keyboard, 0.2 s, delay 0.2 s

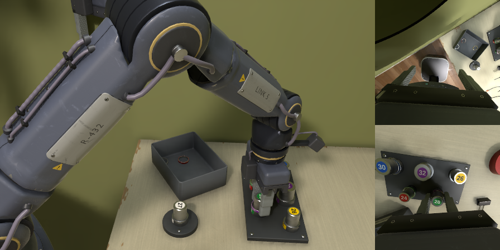R 150 549 561, 0 100 0, 17 0 -99, 34. L -181 300 771, 0 100 0, 78 0 -62, 110. Camera 586, 0 54 84, 100 0 0

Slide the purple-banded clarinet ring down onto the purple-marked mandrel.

R> r16 w1 x10
